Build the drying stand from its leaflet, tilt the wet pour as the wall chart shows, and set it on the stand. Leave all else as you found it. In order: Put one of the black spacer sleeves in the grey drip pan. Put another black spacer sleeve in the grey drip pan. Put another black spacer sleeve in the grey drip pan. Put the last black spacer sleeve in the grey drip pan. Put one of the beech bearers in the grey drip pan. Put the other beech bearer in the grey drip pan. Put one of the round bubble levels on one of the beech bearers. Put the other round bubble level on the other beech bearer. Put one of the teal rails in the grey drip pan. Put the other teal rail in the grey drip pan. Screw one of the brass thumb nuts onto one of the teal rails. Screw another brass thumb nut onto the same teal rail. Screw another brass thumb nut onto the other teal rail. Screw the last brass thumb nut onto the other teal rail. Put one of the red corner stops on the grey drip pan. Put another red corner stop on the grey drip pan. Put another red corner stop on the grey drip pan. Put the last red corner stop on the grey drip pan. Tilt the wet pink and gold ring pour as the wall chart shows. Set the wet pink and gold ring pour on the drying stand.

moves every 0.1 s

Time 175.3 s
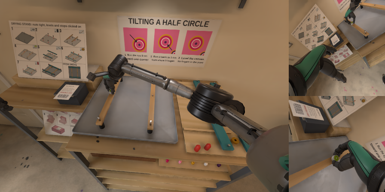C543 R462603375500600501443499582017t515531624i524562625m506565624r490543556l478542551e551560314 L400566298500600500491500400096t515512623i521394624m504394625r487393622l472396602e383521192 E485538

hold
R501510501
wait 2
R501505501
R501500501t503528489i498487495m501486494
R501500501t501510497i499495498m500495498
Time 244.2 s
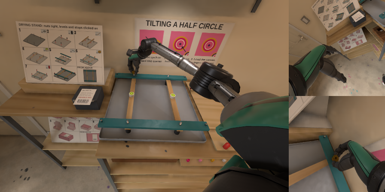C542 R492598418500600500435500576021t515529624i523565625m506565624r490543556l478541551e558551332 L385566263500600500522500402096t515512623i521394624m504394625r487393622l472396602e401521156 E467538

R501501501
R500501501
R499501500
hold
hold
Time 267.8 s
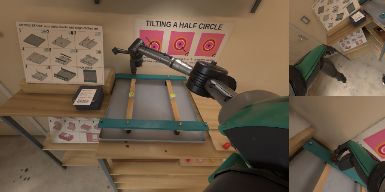C542 R491599418500600501496499600007t507538622i525557624m506561624r490543556l478542551e554550333 L385566263500600500522500402096t515512623i521394624m504394625r487393622l472396602e401521156 E467538

R500504499499508499500t510522491i496490496m500487494
Rt510520493i496491497m499488495
Rt510517494i497492497m499489496
Rt511516494i498493497m499490496
Rt510514495i498494498m500491496
R500504499t510512496i498496498m500493497
R500501500t510503499i499502500m500499499r500499502l500499501
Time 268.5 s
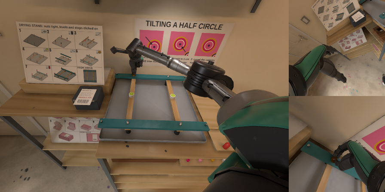C542 R491599418500600501503499600007t506536622i524557624m506561624r490543556l478542551e552550333 L385566263500600500522500402096t515512623i521394624m504394625r487393622l472396602e401521156 E467538

R500496500t509491501i501511501m500508500r500498506l501498505
R500486500t508485502i501515502m500512501r500498509l501498507
R499478500t505485502i500513501l501499506
R500475500t501492501r500499504l500499504
R500479500l500500502e500489502
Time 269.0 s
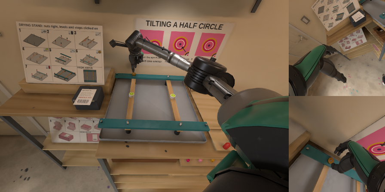C542 R491590418501600500503500600037t515521624i524572625m506572625r490540565l479539559e552547333 L385566263500600500522500402096t515512623i521394624m504394625r487393622l472396602e401521156 E467538

R500488500r500500501l500500501
hold
hold
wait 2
R500500499
R500501499
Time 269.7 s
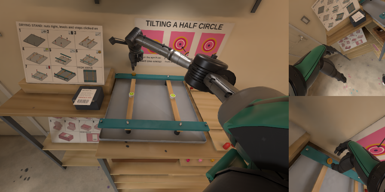C542 R491588418501600500503500600037t515521624i524573625m506572625r490540566l479539560e552545334 L385566263500600500522500402096t515512623i521394624m504394625r487393622l472396602e401521156 E467538

hold
hold
hold
B499499500
B497495500
B493487500
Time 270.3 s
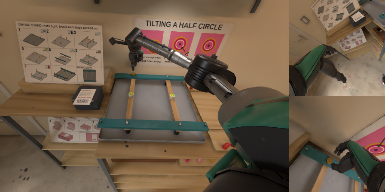C542 R492589418501600500503500600037t515521624i524573625m506572625r490540566l479539560e552545334 L385567263500600500522500402096t515512623i521394624m504394625r487393622l472396602e401521156 E467538

B488479500
B483473500
B479467500
B477462500
B475458500
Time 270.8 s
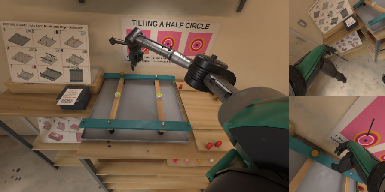C542 R491588418501600500503500600037t515521624i524573625m506572625r490540566l479539560e550545334 L385566263500600500522500402096t515512623i521394624m504394625r487393622l472396602e399521156 E467538

B474457499
B473456499
B474456500
B475458500
B477463500
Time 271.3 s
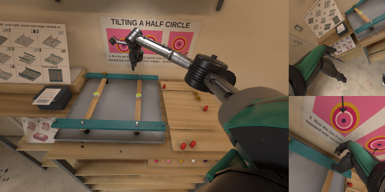C542 R491589418501600500503500600037t515521624i524573625m506572625r490540566l479539560e549545334 L384566263500600500522500402096t515512623i521394624m504394625r487393622l472396602e398521156 E467538

R499500500 B480468500
B484473500
B488480499
B493488500
hold
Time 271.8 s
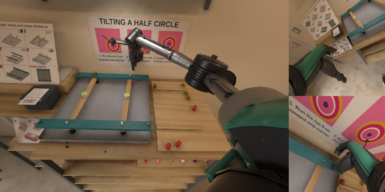C542 R491589418500600500503500600037t515521624i524573625m506572625r490540566l479539560e551545333 L384566263499600500522500402096t515512623i521394624m504394625r487393622l472396602e400521156 E467538

hold
hold
hold
hold
hold
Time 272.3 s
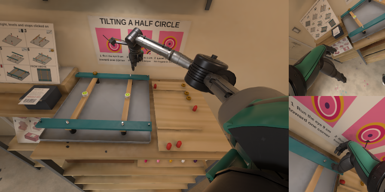C542 R491589418501600500503500600037t515521624i524573625m506572625r490540566l479539560e552545334 L385566263500600500522500402096t515512623i521394624m504394625r487393622l472396602e401521156 E467538

hold
hold
hold
hold
R513500499t500499500i500502500m500502500
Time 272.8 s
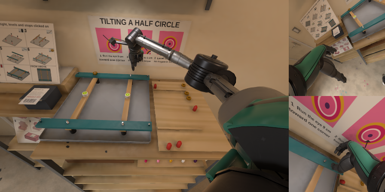C542 R491589418501600500503500600037t515521624i524573625m506572625r490540566l479539560e552545334 L385566263500600500522500402096t515512623i521394624m504394625r487393622l472396602e401521156 E467538

R527500499
R541500498500497500500
R549499498500493500500t500499500
R554500498500491500500
R554500497499491501500
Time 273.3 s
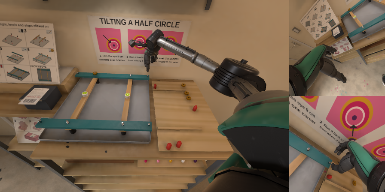C542 R515589417501600501493499600040t515520624i524575625m506574625r490540566l479539560e572546330 L385566263500600500522500402096t515512623i521394624m504394625r487393622l472396602e401521156 E467538

R554500497499491501500
R554499498500491500500
R554500498500491500500
R554500497500491500500
R554500497499491500500
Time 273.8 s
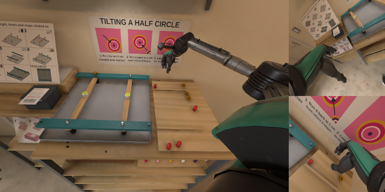C542 R543589416501600501477500597040t515519624i524575625m506574625r490540566l479539560e592543321 L385566263500600500522500402096t515512623i521394624m504394625r487393622l472396602e401521156 E467538

R553500498499491500500
R553500498500491500500
R553502498500491500500
R549507498500491501500
R541515498500492501500
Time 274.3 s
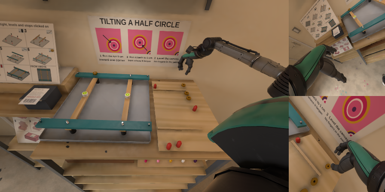C542 R570591415500600500461500592040t515519624i524575625m506574625r490540566l479539560e603539313 L385566263500600500522500402096t515512623i521394624m504394625r487393622l472396602e401521156 E467538

R525523499500494500500
R511527500
R502525500
R500518500
R499509500
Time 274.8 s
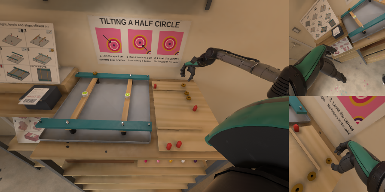C542 R575603415500600500458500591040t515519624i524575625m506574625r490540566l479539560e603541312 L385566263500600500522500402096t515512623i521394624m504394625r487393622l472396602e401521156 E467538

hold
R500500499
hold
hold
hold
R500510499500499500500
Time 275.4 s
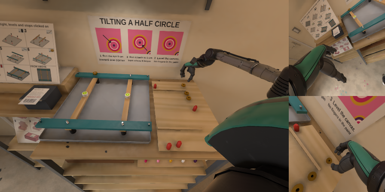C542 R575603415500600500458500591040t515519624i524575625m506574625r490540566l479539560e603541312 L385566263500600500522500402096t515512623i521394624m504394625r487393622l472396602e401521156 E467538

R500521497
R499525497500499499500
R500522498
R500517499500500500500
R500513500e497501503
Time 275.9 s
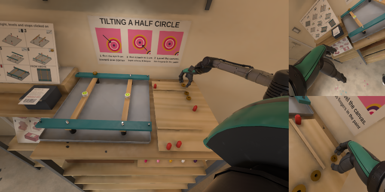C542 R575614413501600500457500590040t515519624i524575625m506574625r490540566l479539560e602544313 L385566263500600500522500402096t515512623i521394624m504394625r487393622l472396602e401521156 E467538

hold
R500501500
hold
Rt500502500i500498500m500497500
Rt500508500i500493500m500492500
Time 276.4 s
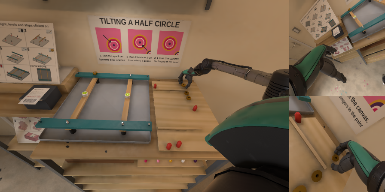C542 R575615414501600500457500590039t515520624i524574625m506574625r490540566l479539560e601543313 L385566263500600500522500402096t515512623i521394624m504394625r487393622l472396602e401521156 E467538

Rt500511500i500489500m500489500
Rt500502500i500499500m500499500
Rt501506499i500498500m500497499r500500498l500500498
Rt501510498i499496499m500495498r500500497
Rt501511497i499494499m500493498r500500497l501500497
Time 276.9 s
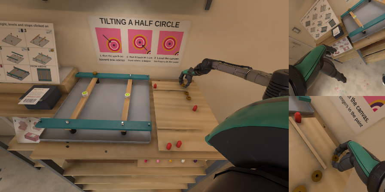C542 R575615413501600500457500590022t515529624i524567625m506566625r490540564l479539558e601543313 L385566263500600500522500402096t515512623i521394624m504394625r487393622l472396602e401521156 E467538

Rt500507498i500496499m500495498r500500497
Rt500508498r500500497l501501497
Rt500509498i499496499m500495498r500500497
Ri499496499r500500497l500500498
R500497500t500510497i499495499m499494498r500500497l500500498
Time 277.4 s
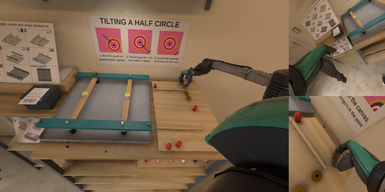C542 R575615413501600500457500590021t516529624i523566625m507565625r490540560l479540554e601543313 L385566263500600500522500402096t515512623i521394624m504394625r487393622l472396602e401521156 E467538

R500486500t500511497l500500498
R500472500r500501498l500501498
R498458500500498500500
R494451500500496500500t500511497l500501499
R480455500500495500500t500512497i499494499m500493498r499501499l500501499
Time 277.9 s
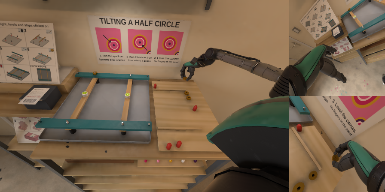C542 R573600414501600500454500589021t515530624i523566625m506565625r491541557l479541552e603539312 L385566263500600500522500402096t515512623i521394624m504394625r487393622l472396602e401521156 E467538

R464467500500494500500
R451483501499494500500t501514496i499493498r499501499
R445494502499494500500r500502499
R443499502500494500500
R444499501500494500500
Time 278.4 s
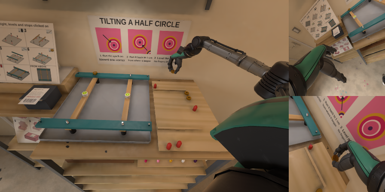C542 R552591414501600500446500584020t515530624i523565625m506565625r490543556l478542551e597542318 L385566263500600500522500402096t515512623i521394624m504394625r487393622l472396602e401521156 E467538

R444500500500494500500
R443500501501494500500e473505517
R443500501501494501500
R444499501500494501500
R444500501500494500500
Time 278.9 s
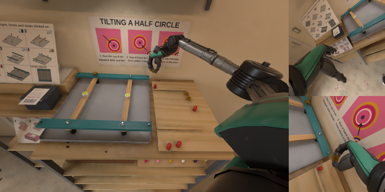C542 R519591415500600500436500577020t515530624i523565625m506565625r490543556l478542551e582546327 L384567263500600500522500402096t515512623i521394624m504394625r487393622l472396602e401521156 E467538

R444499501500494500500
R446500501500494500500
R450500501501495500500
R458502500501497500500
R467505500
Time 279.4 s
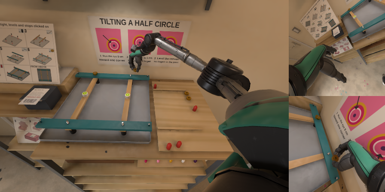C542 R493592415501600500429500571020t515530624i523565625m506565625r490543556l478542551e562547332 L385567263500600500522500402096t515512623i521394624m504394625r487393622l472396602e401521156 E467538

R480510500
R491512501
R498509500
hold
hold
